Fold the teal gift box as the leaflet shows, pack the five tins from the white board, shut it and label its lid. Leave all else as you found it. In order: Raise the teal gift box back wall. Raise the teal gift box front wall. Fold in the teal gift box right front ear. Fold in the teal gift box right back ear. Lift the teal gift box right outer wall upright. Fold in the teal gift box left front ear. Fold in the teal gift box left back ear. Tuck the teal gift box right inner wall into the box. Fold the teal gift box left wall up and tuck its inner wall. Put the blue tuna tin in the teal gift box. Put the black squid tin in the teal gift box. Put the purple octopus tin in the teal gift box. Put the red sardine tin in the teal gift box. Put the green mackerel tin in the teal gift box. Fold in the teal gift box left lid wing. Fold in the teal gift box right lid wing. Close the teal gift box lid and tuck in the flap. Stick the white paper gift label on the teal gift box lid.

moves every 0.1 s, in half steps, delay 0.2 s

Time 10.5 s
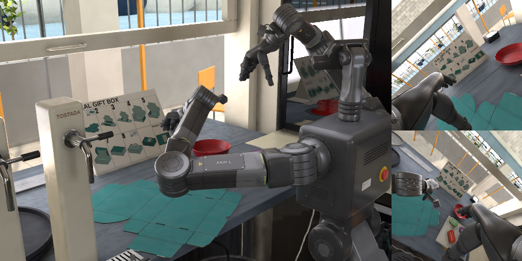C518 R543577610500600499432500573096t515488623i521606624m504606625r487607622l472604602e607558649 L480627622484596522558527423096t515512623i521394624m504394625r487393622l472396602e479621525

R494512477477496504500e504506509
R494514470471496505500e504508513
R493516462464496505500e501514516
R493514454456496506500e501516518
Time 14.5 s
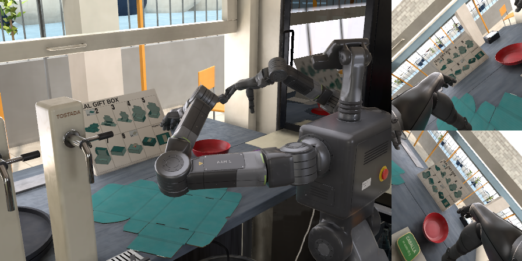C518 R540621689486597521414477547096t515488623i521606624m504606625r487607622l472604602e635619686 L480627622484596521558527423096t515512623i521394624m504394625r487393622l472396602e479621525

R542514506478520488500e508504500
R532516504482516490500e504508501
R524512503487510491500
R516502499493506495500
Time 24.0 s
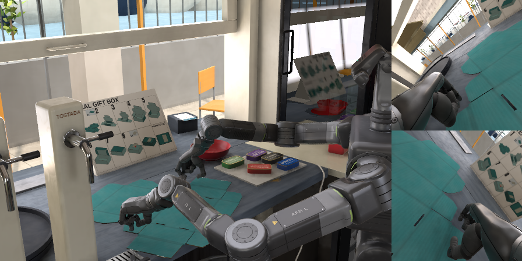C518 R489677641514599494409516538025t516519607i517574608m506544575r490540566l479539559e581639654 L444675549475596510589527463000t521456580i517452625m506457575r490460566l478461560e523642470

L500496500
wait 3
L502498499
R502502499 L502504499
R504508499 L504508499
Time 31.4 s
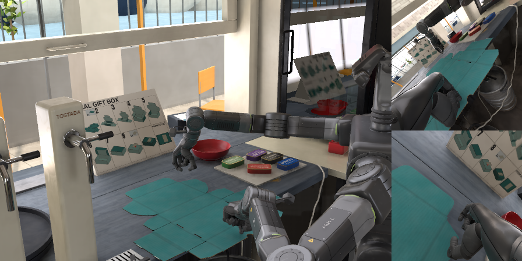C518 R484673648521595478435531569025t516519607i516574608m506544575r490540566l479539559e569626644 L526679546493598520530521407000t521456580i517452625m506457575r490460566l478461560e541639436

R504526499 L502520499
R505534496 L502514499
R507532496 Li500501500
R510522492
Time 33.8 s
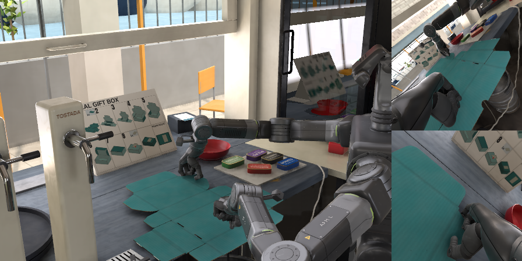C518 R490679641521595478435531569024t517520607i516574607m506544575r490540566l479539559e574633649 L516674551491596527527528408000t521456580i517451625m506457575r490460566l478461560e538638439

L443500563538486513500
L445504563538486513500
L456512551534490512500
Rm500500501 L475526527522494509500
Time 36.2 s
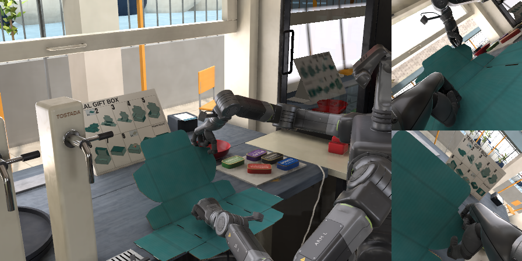C518 R504644626503600497432505573024t517520607i516575608m506544575r490540566l479539559e579620656 L500680568475578558530563428000t521456580i517451625m506457575r490460566l478461560e542659448

R558462439e506432500 L502518499
R561468435496500495500e508428497
R564478432494500496500e511426496 Li501508497
R566486432491500492500e512426492
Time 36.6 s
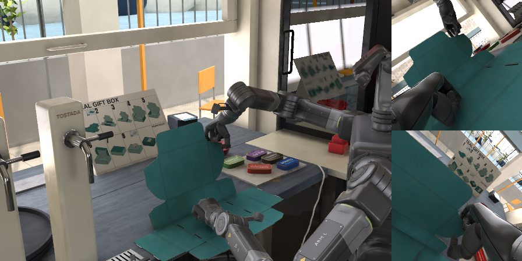C518 R515637614504600495432506573024t517520607i516574607m506544575r490540566l479539559e580607656 L500680568475578558530563429000t521456580i517451625m506457575r490460566l478461560e541659448

R566496432490500489500e511430488
R563502435487500485500e508440485 Li501508497
R559510436485498486500e508448485
R552516442485500486500e506458485 Li502509497
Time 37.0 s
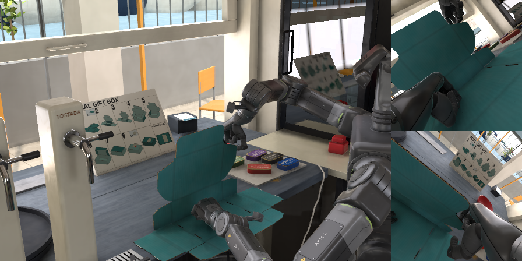C518 R528635601510599489433515572024t517520607i516574607m506544575r490540566l479539559e582593654 L500680568475578558530563429000t521456580i517451625m506457575r490460566l478461560e542659448

R547520451487500487500e500476487
R542522456488500489500e493498492
R537526460488498489500e490510495 Li501509496
R534526463488500489500
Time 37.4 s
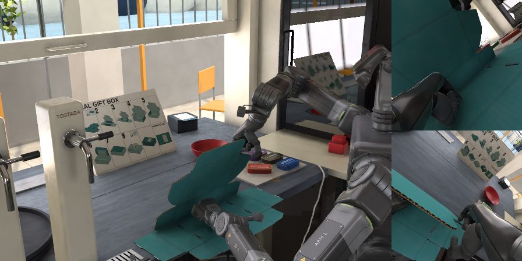C518 R538639590518596481434527571024t517520607i516574607m506544575r490540566l479539559e582588652 L500680568475578558530563429000t521456580i518451625m506457575r490460566l478461560e541659448

R527522472491500492500i500500501
R516512484 Li501507498
hold
hold
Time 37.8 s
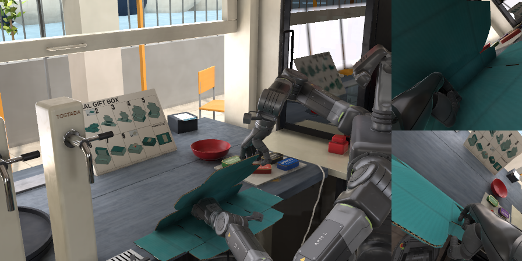C518 R543643584523594475436534569024t516520607i516574608m506544575r490540566l479539559e581590651 L500680569475578558530563429000t521456580i517453624m506457575r490460566l478461560e541659448

Li501509497
Ri500500499
hold
R499500503
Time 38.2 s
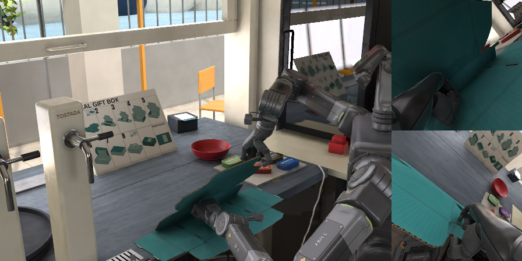C518 R544643584523594475436534569024t516520607i516574608m506544575r490540566l479539559e581590651 L500680568475578558530563429000t521456580i517452625m506457575r490460566l478461560e541659448

R496502501 Li501508497
Li501507497
R498500501
hold
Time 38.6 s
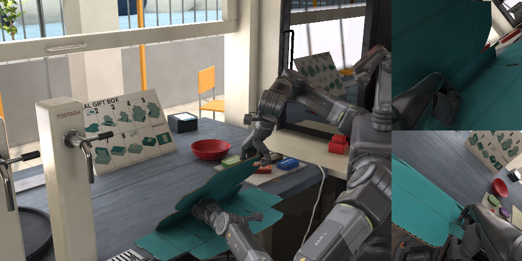C518 R543644584523594475436534569024t516520607i516574607m506544575r490540566l479539559e581590651 L500680568475578558530563429000t521456580i517452624m506457575r490460566l478461560e541659448

Ri500501501 Li501506498
R499498503
R482482521506500504500
R456464544515502512500 Li501508497
R437456565518502517500
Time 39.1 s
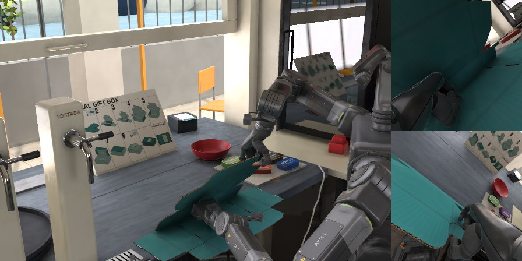C518 R542643585522594476435533569024t516520607i516575608m506544575r490540566l479539559e581590651 L500680568475578558530563429000t521456580i517451625m506457575r490460566l478461560e541659448

R432464573518502517500
R430478580518500515500i500499500
R430490580518500515500e513500513
R428502581515500512500e511506513
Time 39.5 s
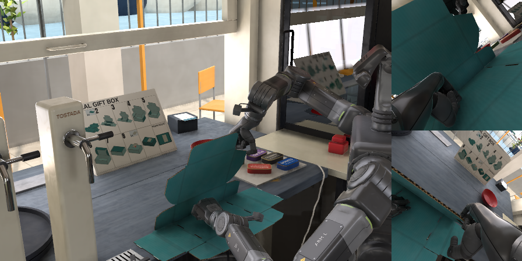C518 R528636599512599487434517573024t516520607i516575608m506544575r490540566l479539559e584588653 L500680568475578558530563429000t521456580i517451625m506457575r490460566l478461560e541659448

R428510581509500509500e506512511 Li502509496
R448512583507500508500
R474508587507500508500
R507500584509498509500 Li501508497
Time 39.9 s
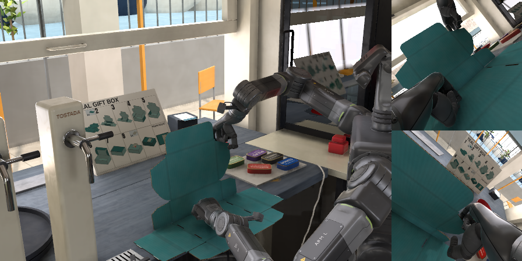C518 R515637615506600495433508574024t516520607i516574608m506544575r490540566l479539559e586590655 L500680568475578558530563429000t521456580i517451625m506457575r490460566l478461560e541659448

R534496577510496511500 Li500507497
R547506527513488515500 L504508499492500496500i500508497
R549528469515478518500e530506520 L501494497490502495500
R546546422515472518500 L499482498485506494500
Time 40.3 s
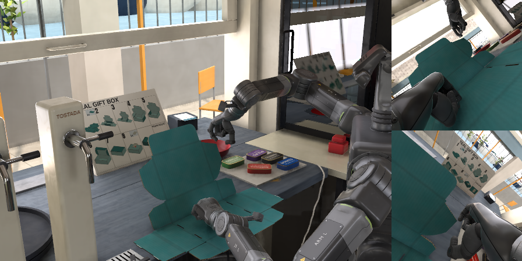C518 R519637629498600502430497572024t516520607i516574608m506544575r490540566l479539559e596593664 L500680568475578557531562428000t521456580i517450625m506457575r490460566l478461560e541658448

R543550408515472518500 L497474497484510495500i502509496
R543548408514474516500 L495476497482518497500i501504498
R541544415514474516500 L496484499482526497500i500498501
R533534434510480511500 L489490499482528497500i499495503
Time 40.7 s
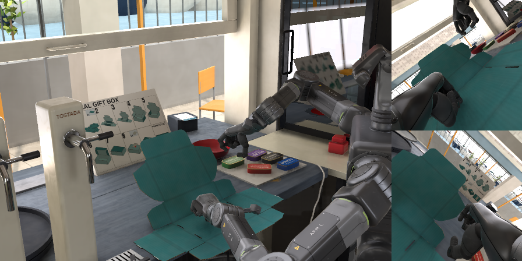C518 R527647613484598510420481556024t516520607i516574608m506544575r490540566l479539559e594595663 L500677568482584550527554420000t521456580i519460621m506457575r490460566l478461560e534646449

R520518464504488507500 L485492501482526497500i499495502
L488492502482526497500i499497501
L493494504480532498500
L493494504480534496500
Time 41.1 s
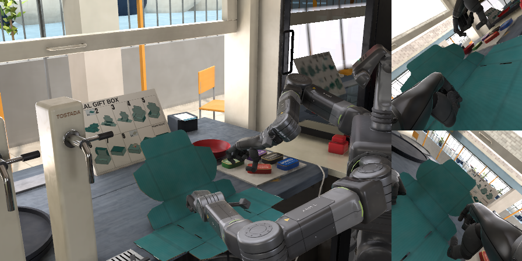C518 R530652605477597513416474547024t516520607i516574608m506544575r490540566l479539559e589596660 L497676568491590542513543411000t521456580i518455623m506457575r490460566l478461560e527631453

L491494505480536496500
L491494505480534496500
L495494504487524498500
hold
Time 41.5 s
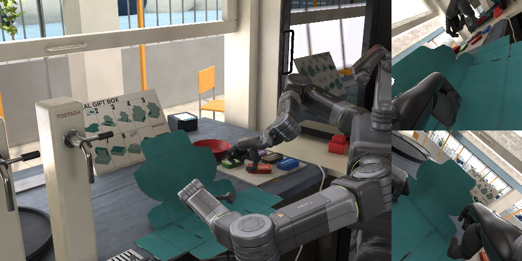C518 R531651605477597513416474547024t516520607i516574608m506544575r490540566l479539559e589596660 L496675568502595530492530405000t521456580i518455624m506457575r490460566l478461560e524633461

L501498497
hold
hold
hold
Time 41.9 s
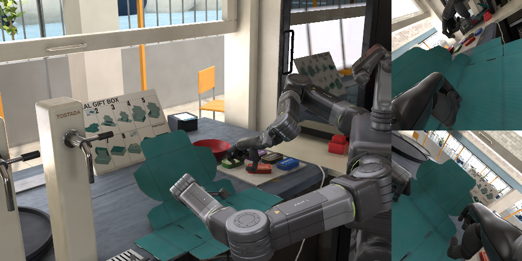C518 R531651605477597513416474547024t516520607i516574608m506544575r490540566l479539559e589596660 L495675568504596528488528405000t521456580i518455624m506457575r490460566l478461560e523632463

hold
L503500501
R504498499 L503500501
hold
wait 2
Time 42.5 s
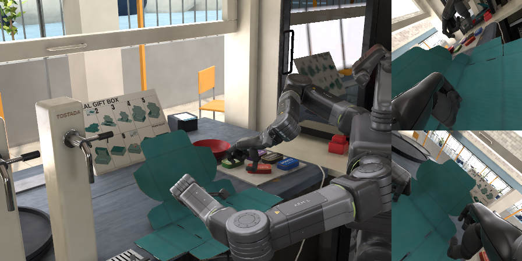C518 R531651605478597513416474547024t516520607i516574608m506544575r490540566l479539559e589596660 L495675568504596528488528405000t521456580i518455624m506457575r490460566l478461560e523632463

hold
B498505495
B495514486
B492525474
B489536463
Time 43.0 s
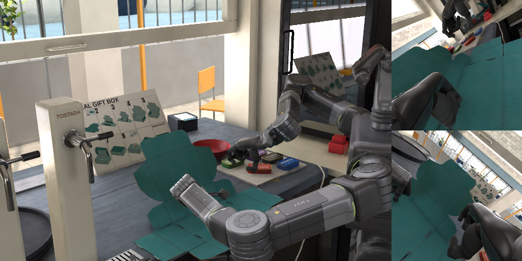C518 R531652605478597512416474548024t516520607i516574608m506544575r490540566l479539559e591596658 L496675569504596527487528405000t521456580i518455624m506457575r490460566l478461560e522633462

B487546453
B484554446
B483560440
B483563437
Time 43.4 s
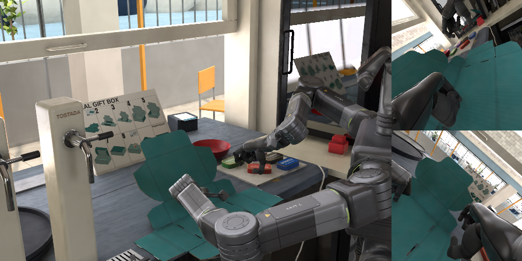C518 R538651598479597515422474557024t516520607i516574608m506544575r490540566l479539559e603596642 L499675565507596527476528407000t521456580i518455624m506457575r490460566l478461560e511633456

B483564435
B483563436
B483559440
B484555444
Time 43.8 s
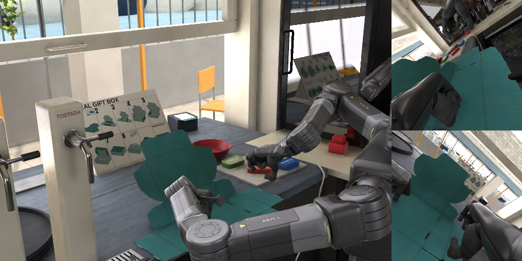C518 R547651585482597519434474570024t516520607i516574608m506544575r490540566l479539559e620596617 L502675560512596525460528413000t521456580i518455624m506457575r490460566l478461560e495633452

B486546453
B489537463
B492527472
B495516483
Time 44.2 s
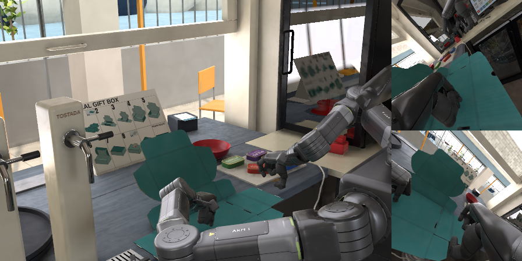C518 R551651572485597521445474579024t516520607i516574608m506544575r490540566l479539559e629596596 L504675554516596524447528420000t521456580i518455624m506457575r490460566l478461560e482633449

R504500504500500500500
hold
R504498501
hold
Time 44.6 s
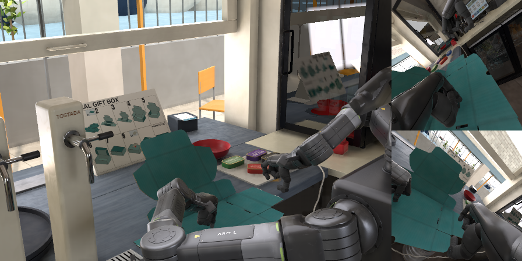C518 R553651569486597522448474582024t516520607i516574608m506544575r490540566l479539559e631596591 L504675554516596523444528422000t521456580i518455624m506457575r490460566l478461560e479632449

hold
hold
hold
hold
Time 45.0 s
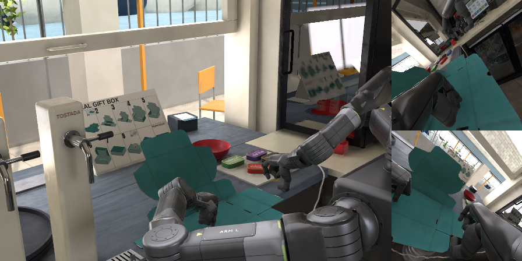C518 R553651570486597522448474582024t516520607i516574608m506544575r490540566l479539559e630596591 L505675554516596523444528422000t521456580i518455624m506457575r490460566l478461560e479632449

hold
E499497
E498486
E497475
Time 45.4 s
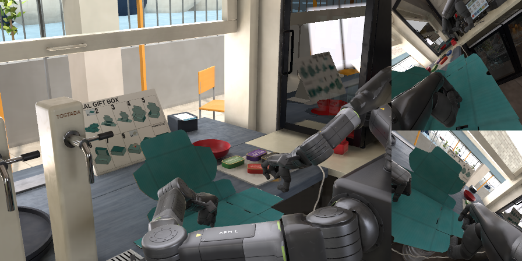C518 R553651570486597522448474582024t516520607i516574608m506544575r490540566l479539559e630596591 L504675554516596523444528422000t521456580i518455624m506457575r490460566l478461560e479633449

E498474
hold
hold
hold
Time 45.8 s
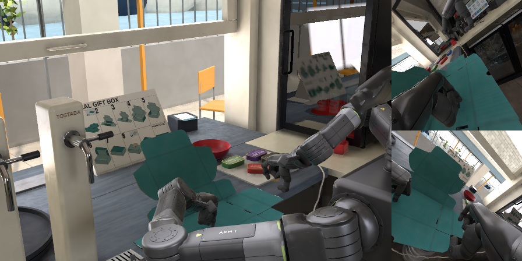C518 R553651570486597522448474582024t516520607i516574608m506544575r490540566l479539559e630596591 L504675554516596523444528422000t521456580i518455624m506457575r490460566l478461560e479633449

hold
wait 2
R500500494501498501500 L499498504499498501500
R489516482506490505500 L483496530492492506500
R476536470510480509500 L464496562485484511500
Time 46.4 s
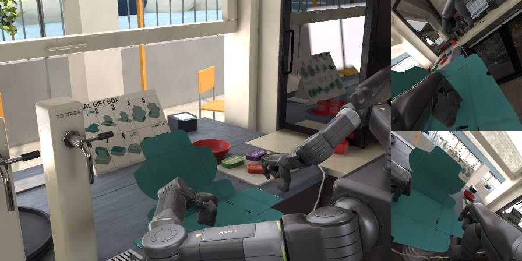C518 R553651570486597522448474582024t516520607i516574608m506544575r490540566l479539559e630596591 L504675554516596523444528422000t521456580i518455624m506457575r490460566l478461560e479632449

R470548464513472512500 L452494584479480514500
R469550463515470514500 L454498583479480514500
R472548460513472515500e463536499 L471506555486488509500e522476567
R471548457513472515500 L489516520495494506500e511494529
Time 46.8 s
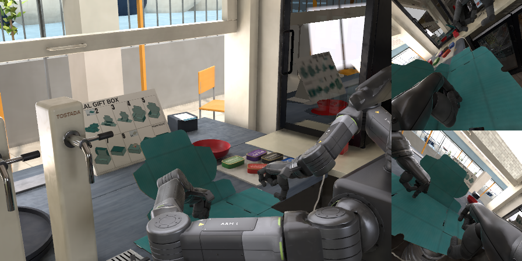C518 R548658565477594526439465572024t516520607i516574608m506544575r490540566l479539559e624603592 L497675566509599513451516414000t521456580i518455624m506457575r490460566l478461560e482628466

R470546456515472514500 L499520499e503506506
R469546460513474512500 L500518494
R479550475510482509500 L500518497
R491552492 L501518499
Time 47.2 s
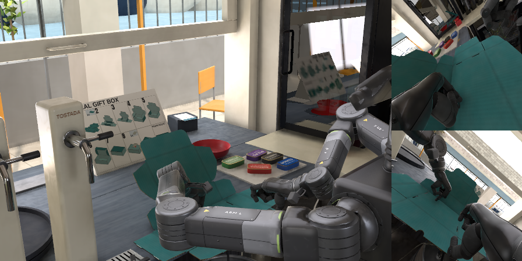C518 R541668557463588529431453555024t516520607i516574608m506544575r490540566l479539559e616610590 L494678571505599509454510412000t521456580i518455624m506457575r490460566l478461560e484627469

R500552503502498504500e491540498 L501526499
R497552506e490534496 L500532497
R496550507502500504500
R492542509
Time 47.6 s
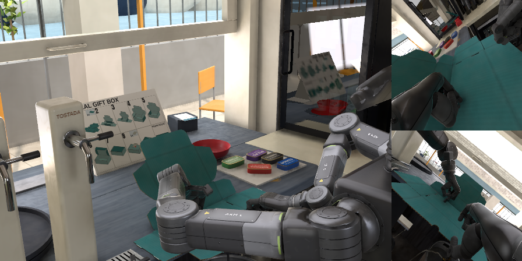C518 R539678555458586530430448550024t516520607i516574608m506544575r490540566l479539559e614618590 L494679571505599511454512412000t521457580i518457623m506457575r490460566l478461560e484629469

R485528516 Li499495502
R480512522
R477500525e503492500 Li499494502
R480496525e503488500 Li499492503
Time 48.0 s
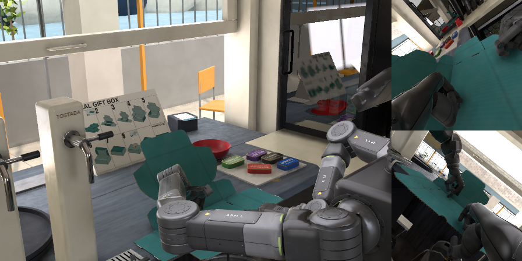C518 R537685557457585531431447549024t516520607i516574608m506544575r490540566l479539559e613622590 L494679571505599511454512412000t521457580i518457623m506457575r490460566l478461560e484629469

R486486515e501482501
R495478506497500497500e504480501 Li498489503
R499468499497500494500e507472504 Li498490503
R497462503494500492500e510462504
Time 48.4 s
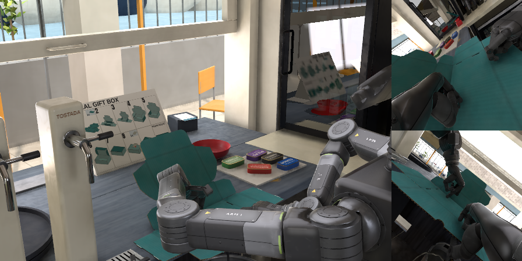C518 R534684561457585531431447549024t516520607i516574608m506544575r490540566l479539559e614619590 L494679571505599511454512412000t521456580i518457623m506457575r490460566l478461560e484628469

R492460509491500489500e511454502 Li498487504e501510501
R488456513490500488500t500501499e511448500
R484450518493500490500e516452501
R478452524495500493500t500502498e514458499 Li497486504
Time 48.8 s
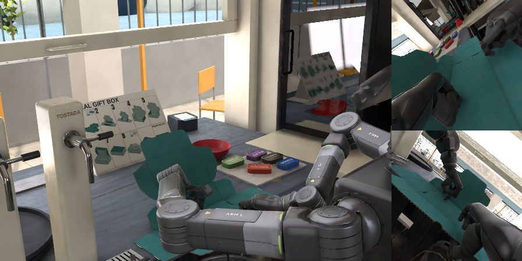C518 R534678561462589527428454552026t517518608i516574608m506544575r490540566l479539559e616612591 L494679571505599511454512412000t521456580i518456623m506457575r490460566l478461560e484628469

R474462528497500494500e510466498
R472466531t500503497e506470497
R469474534497500497500e503480497 Li497485504
R466482537e500486497 L500534497i497484504
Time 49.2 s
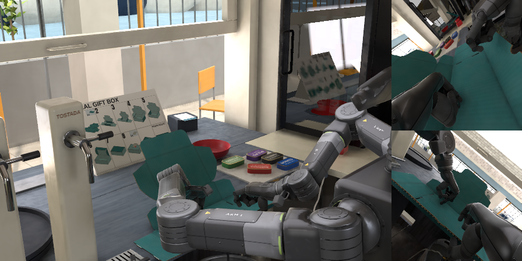C518 R530670565466591524426458553026t517518607i516574608m506544575r490540566l479539559e618605590 L494679571505599511454512412000t521456580i518456623m506457575r490460566l478461560e484628469

R465494541497500497500e496492496 Li497486504
R465502541 Li497486503
R465512541497500497500t500502498
R466518540 Li497485504
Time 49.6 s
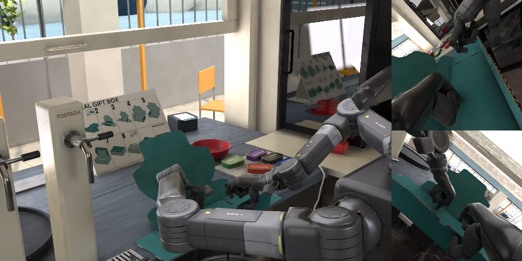C518 R524667572467592523425460553025t517519606i516574608m506544575r490540566l479539559e618603590 L494679571505599511455512412000t521456580i517453624m506457575r490460566l478461560e484628469

R470526535500500497500t500502499 Li497481505
R476528529500500497500 Li497486504
R484528523 Li497483504
R489524517e493508499 Li497486503
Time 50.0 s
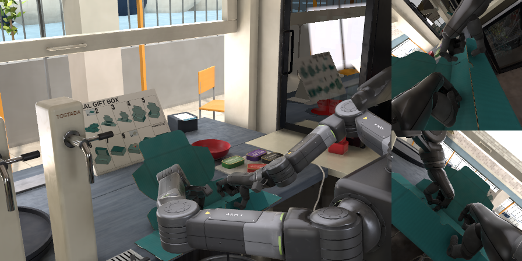C518 R518670578469592522425461553023t518521605i516574608m506544575r490540566l479539559e615605590 L494679571505599511455512412000t521456580i517452624m506457575r490460566l478461560e484628469

R493520513t501500500 Li498488503
Rt501499501 Li498487503
Li498488503
Rt502498501
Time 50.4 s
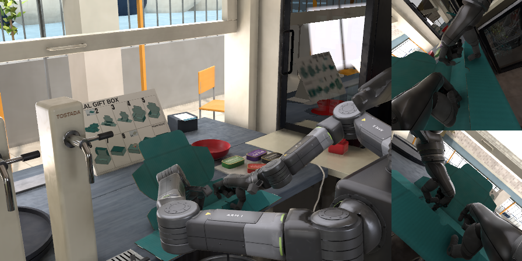C518 R516672579469592522425462553022t518521605i516574608m506544575r490540566l479539559e615606589 L494679570505599512455512412000t521456580i517451625m506457575r490460566l478461560e484628469

hold
R501506501t501498501 Li498488503
R515488487 Li498489503
R527478471
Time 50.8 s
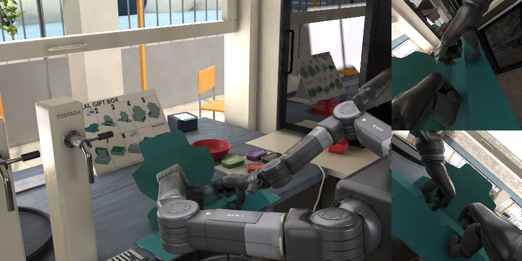C518 R516671580469592522425462553023t519520605i516574608m506544575r490540566l479539559e615605589 L494679571505599512455513412000t521456580i517452624m506457575r490460566l478461560e484628469

R539476460t500498501e516480501
R544482456t500499501e511482500 Li498488503
R544486456e513482501
R545480466499500499500t499500500 Li498489503
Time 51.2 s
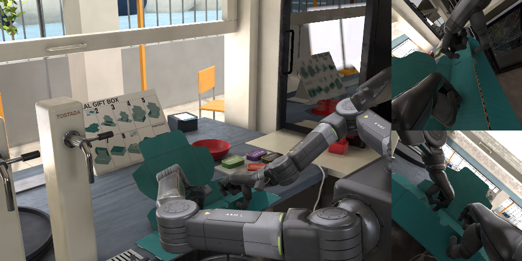C518 R523666573469592522425462553026t519518607i516574608m506544575r490540566l479539559e618602590 L494679571505599511455513412000t521456580i517453624m506457575r490460566l478461560e484628469

R555468485497498497500t498501500 Li498488503
R567454510498494496500t498501500 Li498487504
R580448531498490496500t498501500e622466509
R588448546498488496500e643472501 L501528496
